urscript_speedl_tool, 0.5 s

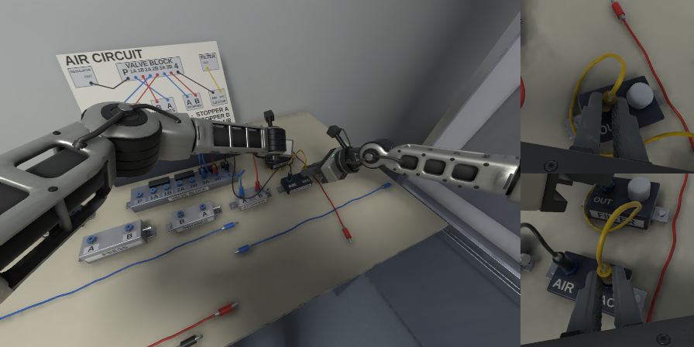R 147 419 434, -57 69 44, 61 -1 79, 12. L 47 412 525, 8 69 72, 99 1 -12, 12. Base. Head 0 45. Camera 477, 0 71 71, 100 0 0

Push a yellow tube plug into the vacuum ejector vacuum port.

speedl(in_tool([-0.011, 0.000, 0.007, 0.02, -0.02, 0.00]), a=5) # right
rq_move(255) # right
speedl(in_tool([-0.010, -0.001, 0.007, 0.00, -0.03, -0.01]), a=5) # left
rq_move(255) # left
set_base([0.000, 0.000, 0.000])
set_head([0.00, 0.00])
